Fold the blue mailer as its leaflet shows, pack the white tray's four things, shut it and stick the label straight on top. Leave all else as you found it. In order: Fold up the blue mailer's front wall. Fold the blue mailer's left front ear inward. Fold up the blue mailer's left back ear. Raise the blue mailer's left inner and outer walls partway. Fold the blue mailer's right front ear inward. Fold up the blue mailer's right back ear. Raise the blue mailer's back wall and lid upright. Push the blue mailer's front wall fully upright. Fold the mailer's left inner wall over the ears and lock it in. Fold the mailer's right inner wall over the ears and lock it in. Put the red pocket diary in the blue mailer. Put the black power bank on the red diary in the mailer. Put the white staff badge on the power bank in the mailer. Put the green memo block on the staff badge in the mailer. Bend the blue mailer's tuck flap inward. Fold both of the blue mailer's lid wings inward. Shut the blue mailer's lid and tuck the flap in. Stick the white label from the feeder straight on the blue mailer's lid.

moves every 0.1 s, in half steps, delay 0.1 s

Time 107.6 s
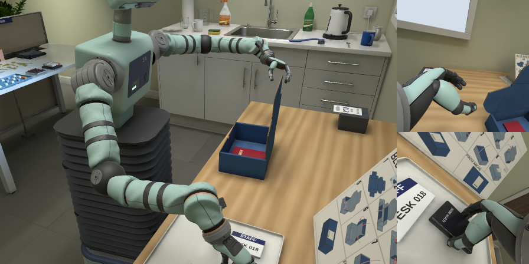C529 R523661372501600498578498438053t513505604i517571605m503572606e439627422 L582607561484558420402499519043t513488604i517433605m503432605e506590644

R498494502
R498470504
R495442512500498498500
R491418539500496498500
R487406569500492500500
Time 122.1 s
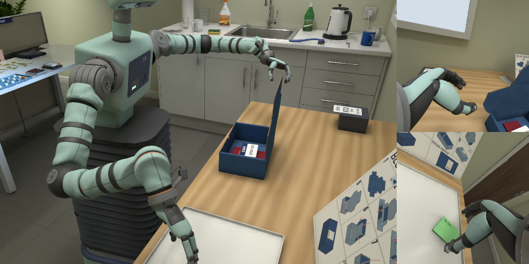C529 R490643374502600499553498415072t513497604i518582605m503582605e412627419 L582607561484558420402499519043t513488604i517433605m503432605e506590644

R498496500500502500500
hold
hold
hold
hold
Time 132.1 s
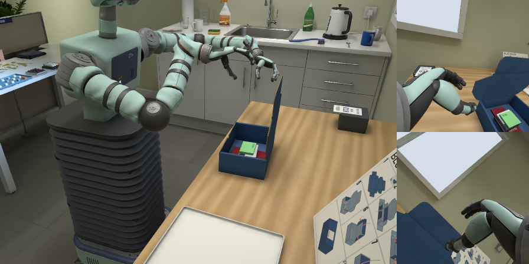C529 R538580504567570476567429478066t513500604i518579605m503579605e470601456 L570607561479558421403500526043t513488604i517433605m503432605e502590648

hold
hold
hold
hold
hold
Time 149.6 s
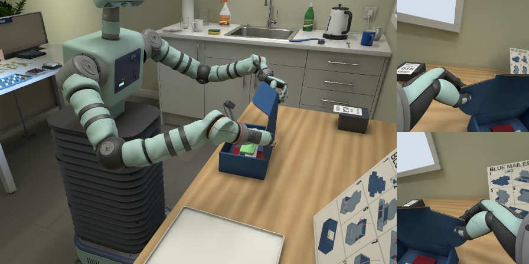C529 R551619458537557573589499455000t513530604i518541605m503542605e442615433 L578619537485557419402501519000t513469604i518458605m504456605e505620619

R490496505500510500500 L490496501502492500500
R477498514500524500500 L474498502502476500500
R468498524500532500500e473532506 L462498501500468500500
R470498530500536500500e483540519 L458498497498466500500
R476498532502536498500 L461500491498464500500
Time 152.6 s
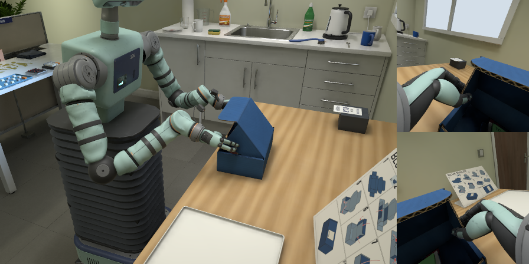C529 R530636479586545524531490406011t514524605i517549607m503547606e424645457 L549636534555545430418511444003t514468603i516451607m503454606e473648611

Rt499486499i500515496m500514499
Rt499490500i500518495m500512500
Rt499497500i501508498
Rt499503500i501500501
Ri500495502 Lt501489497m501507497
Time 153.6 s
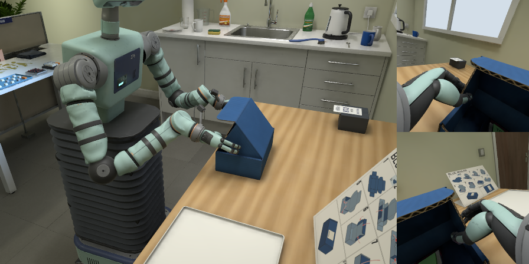C529 R530637479586546524532490406031t512517604i518561605m503561605e424645457 L549636533554546430418511444002t515469604i516452607m503455606e473648611

R500498498
hold
hold
hold
R476494502t500494500i500506500m500506500
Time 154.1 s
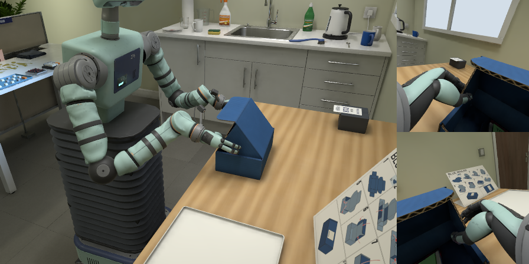C529 R530637479586546524532490406031t512517604i518561605m503561605e424645457 L549636533554546430418511444002t515469604i516452607m503455606e473648611

R452486501t500489500i500512500m500512500e467506492
R434478491496498504500t500484500i500516500m500516500e457502481
R429468481489496511500t500483500i500516500m500516500e458496475
R454454469478492523500e496482468
R487440461468488534500e543468465
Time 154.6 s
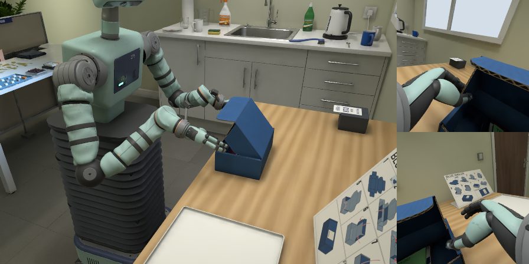C529 R515630475580555523536485408071t512498605i518581605m503581606e416644451 L549636533554546429418511444001t516468604i516453607m504456606e473648611

R507436462465484540500e570460471
R516436471467482542500e582456480
R521438489473476542500e593454495
R527442512483470541500e600454509
R533450538495464540500e602454527
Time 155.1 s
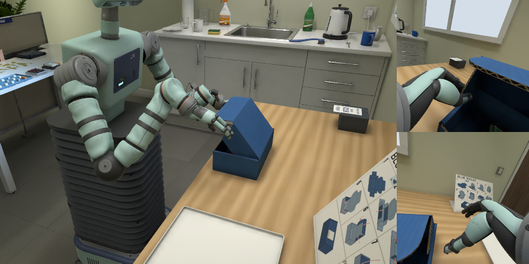C529 R518616468552584516558479422074t512495604i518583605m503583605e433635447 L549636533554546429418511444001t516468604i516453607m504456606e473648611

R538458561505460538500e600450537
R541464575511458537500e590440533
R540468581514458535500e577422512
R538470581516460535500e568416509
R539478577516464533500e559420514
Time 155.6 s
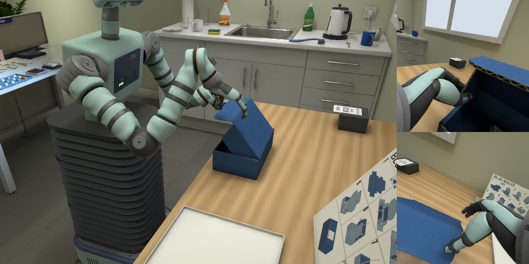C529 R528606487510594534586509450074t512495604i518583605m503583605e459618453 L549636533554546429418511444001t516468604i516453607m504456606e473648611

R535498569512472525500
R528520558509482517500
R523538548505492508500
R516546535
R507540519
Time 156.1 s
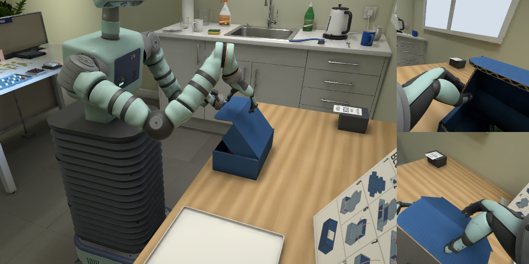C529 R536612504485590541590529469074t512495604i518583605m503583605e469609463 L549636533554546429418511444001t516468604i516453607m504456606e473648611

R502528506
R498514502
hold
R498498500
hold
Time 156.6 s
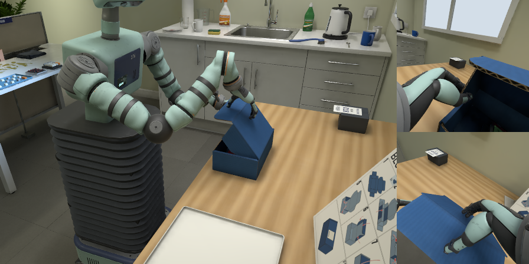C529 R537616505486590541590529469074t512495604i518583605m503583605e468612464 L549636533554546429418511444001t516468604i516453607m504456606e473648611

R498500500498500494500t500503500i500497500m500498500
R494512502488500467500t500509500i500492500m500492500
R490522501478500440500t500512500i500488500m500488500
R492522499477500432500t500505501i499500500m501500500
R498520500478500436500t500507501i500498500m501500500
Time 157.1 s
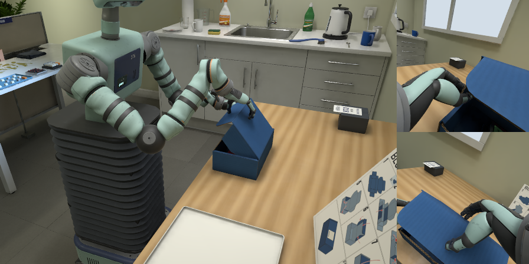C529 R537619505514594531594497467059t513501604i518573605m503574606e462621463 L549637533554546429418511444001t516468604i516453607m504456606e473648611

R502520500480500442500t500507500i500498500
R502516500483498451500m500498500
R502512500488498465500
R502508500492500477500
hold
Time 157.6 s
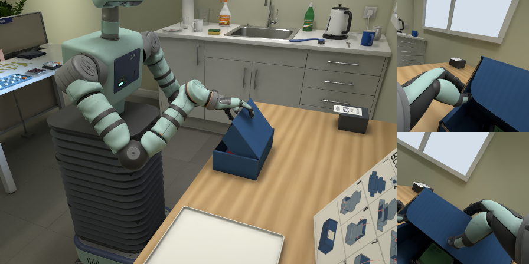C529 R538623505553583518584453472054t514507604i518572606m504575606e449632457 L549637533554546429418511444001t516468604i516453607m504456606e473648611

R500502498498500496500
R500500498500500498500
hold
Rt499506500i500495500m500495499 Lt500491497i500510497m500504498
Lt500497499i501503499m500501499
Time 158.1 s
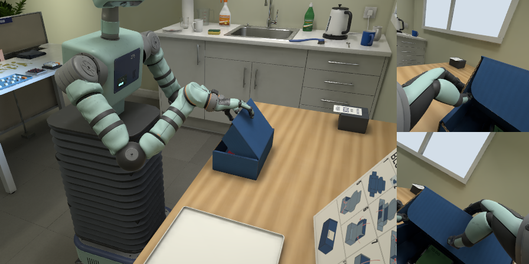C529 R539623505555581517582450472052t514508604i518571606m504574605e447632456 L549637533554546429418511444001t516468604i516453607m503456606e473648611

Lt500501500i500499500m500499500
Rt499500500i500502500m500499500 Lt500502500i499499500
Lt500502500i499495501m500498500
Lt500502500i499496500m500497500
Rt499500500 Lt499505500i500493499m500492500
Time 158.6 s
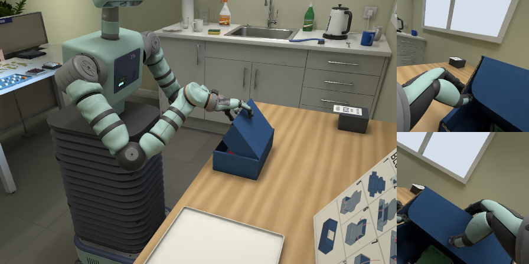C529 R539623504555581517582450472049t513508604i518570606m504570605e447632456 L549637533553546429417510445007t516472604i516450607m503454605e473648611

R500500500 Lt498511500i501487497m500487500
Lt498511500i501485498m500487500
Lt498507500i501492499
Rt498501500 Lt498502500i501498500
Li501502500
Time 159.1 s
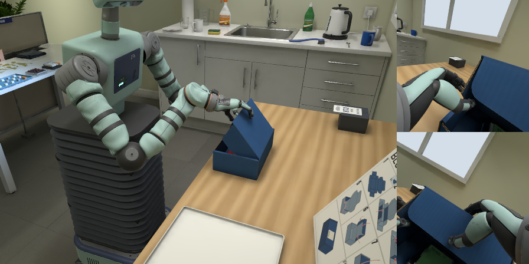C529 R539623505555581517582450472049t513508604i518570606m504570605e447632456 L549637533553546429417510445031t513482604i517438605m503439606e473648612

hold
hold
hold
hold
Rt498502500 L500498500
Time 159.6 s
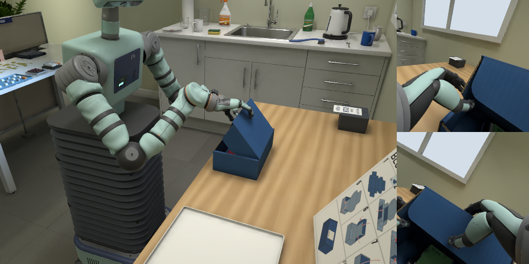C529 R539623505555581517582450472049t513508604i518570606m504570605e447632456 L549637533553546429417510445030t513482604i518439605m503439606e473648612

hold
L500498500
hold
hold
L481492511t500503500i500497500m500497500
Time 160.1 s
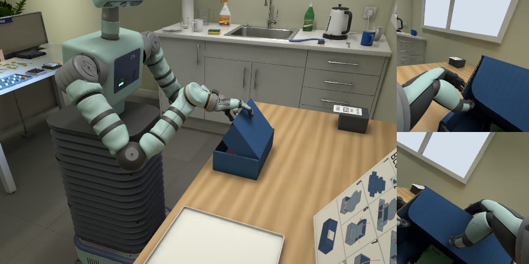C529 R539623505555581517582450472049t513508604i518570606m504570605e447633456 L549637533553546429417510445030t513482604i518439605m503439606e473648612

L464488525t500506500i500494500m500494500
L453482545502504500500t500506500i500494500e471504544
L450478561506508500500e473494564
L463470566514518505500e498476582
L481464563521532510500e529452596
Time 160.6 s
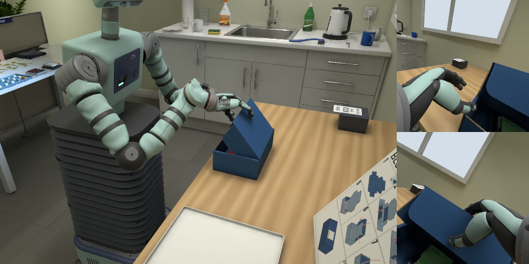C529 R539623505555581517582450472049t513509604i518570606m504570605e447632456 L538633544549549428415511449042t513488604i518433605m503433606e467649621

L494462558525538510500e549430604
L498460554527540510500
L500460552529540510500
L498460552529540510500
L498460550527540512500
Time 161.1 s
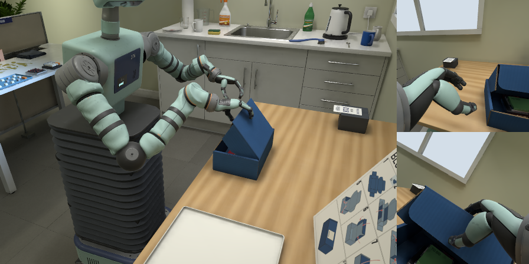C529 R539623505555581517582450472048t512509604i518570606m504570605e447632456 L536624560518571431402511486043t512488604i518433605m503433606e478628648

L498460550527542512500
L500460550527540512500
Rt499501501 L501460548527540512500
L499462548527540512500e507416517
L497464544525538510500e508438507
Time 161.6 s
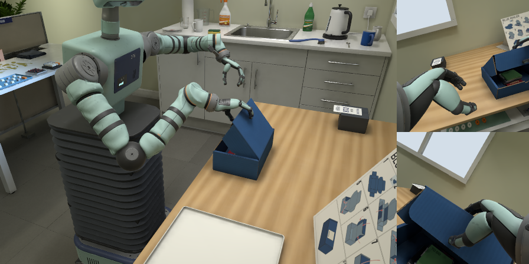C529 R539623505555581517582450472048t512509605i518570606m504570605e447632456 L535614575486587452403499526043t512488604i518433605m503433606e482595664

Rt499501500 L496476526516524507500
L497490508
hold
hold
Rt499501499
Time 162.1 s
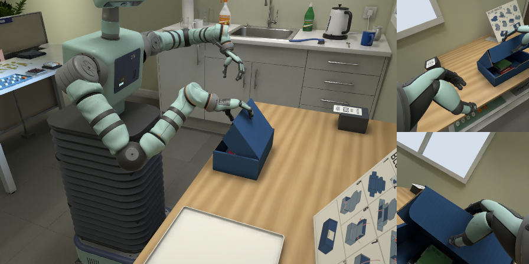C529 R539623505555582517582450472048t512509605i518570606m504570605e447633456 L535611580476590463408492539043t513488604i518433605m503433606e483586665

hold
Rt500501499 L496498498
hold
L496498498
hold
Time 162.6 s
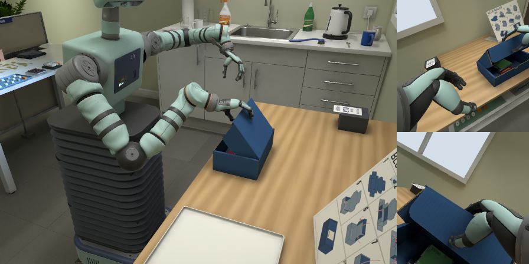C529 R539623505555581517582450472048t513509604i518570606m504570605e447633456 L535611580476590463408492539043t513488604i518433605m503433606e483586665

hold
R488514503493500485500t499500501
R477528506488500471500
R475534508486500465500i500499500 L496496498
R477538508486500465500e454524495
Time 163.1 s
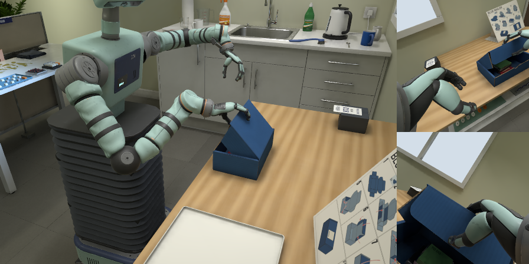C529 R536628506569572511572435476050t513509605i518571606m504571605e440637456 L535611580476590463408492539043t513488604i518433605m503433606e483586665

R481538507486500469500t500504500
R484536505488500473500t500507499i500496500m500498500
R486528505493500483500
R488518503500502498500i500495500m500496500
R490506501507504515500t500506500
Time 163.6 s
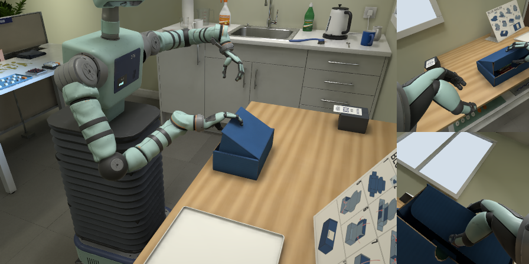C529 R532635507581559506558421481047t513511604i518571606m504572605e432642456 L535611580476590463408492539043t513488604i518433605m503433606e483586665

R490498499512506525500t500505500m500497500
R490494499516506531500t500502500i499497500
R490492499516506533500t499500500i499499500m499498500e517500521
R490492499516506533500t499499500m499498500e520500524
R490494499516504531500i500500499
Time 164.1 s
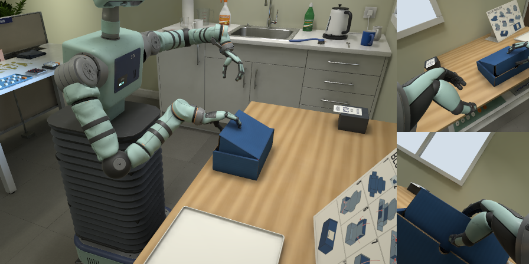C529 R529635508561578511577444468049t513510605i518571606m504573606e435643462 L535611580476590463408492539043t513488604i518433605m503433606e483586665

R490502499514502531500i500499500
R492510501514502533500t500498500
R492518501512500531500m499496499
R492526501510500525500m500495499
R492530501507500515500m500494500
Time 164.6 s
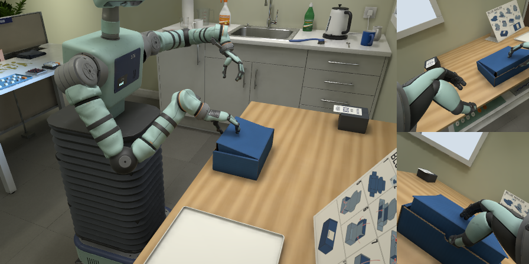C529 R527640509537590521588472463049t512509604i518570606m503573605e437644469 L535611580476590463408492539043t513488604i518433605m503433606e483586665

R494528502503500508500m500494500
R496516500
hold
R498504500m499495500
Re502498494
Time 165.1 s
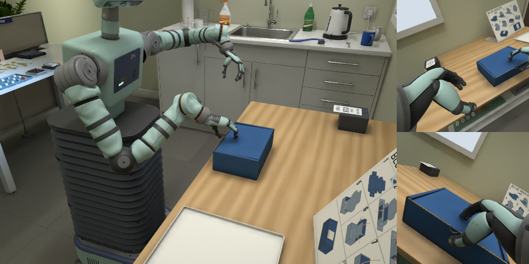C529 R526644509535591522589475462049t512509604i518570606m504571605e436645470 L535611580476590463408492539043t513488604i518433605m503433606e483586665

hold
Rm499494500
R498498498 L498498498
R498478498 L493510491504508494500
R494456494m499494500 L487522485509514489500
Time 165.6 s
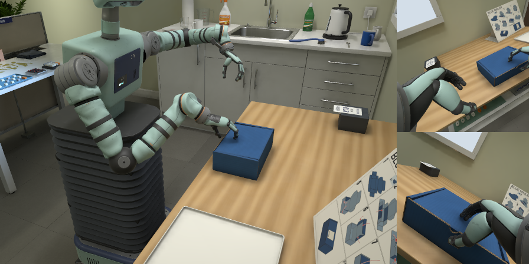C529 R526643509534591522589476462047t512509604i518570606m503569605e437645469 L535612580476590464408492539043t513488604i518433605m503433606e483587665

R478456472496492504500m500501500 L485528481511516487500
R460470449489482509500m501504500e489490455 L485528481513518487500
R448484436487478511500e474488438 L485528481513518487500
R445494432487476511500e465488433 L483528481511518487500
R445498432487476511500m500501500e461484431 L483530481511516487500
